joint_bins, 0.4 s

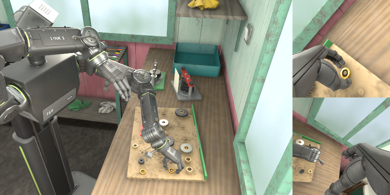R joints 153 17 -113 109 110 -69 83, 425 7 416, 0 0 -100, 100 0 0, 81, tips 13 -10 103, 18 89 104, 3 90 105, -11 90 102, -24 88 86. L joints 72 22 -94 77 39 -66 80, 627 84 27, 0 0 -100, -99 -17 0, 35, tips 13 -16 104, 20 -63 105, 6 -63 105, -8 -33 56, -18 -33 50. Torso joints 751. Base. Camera 836 -567 883, -38 73 -57, 89 46 0

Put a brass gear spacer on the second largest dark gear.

128 128 128 128 128 128 128 255 128 128 128 128 128 128 128 128 128 128 128 128 128 128 128 128 128 128 128 128 128 128 112 128 128 128 128 128 128 128 128 128 128 128 128 128 128 128 128 128 128 128
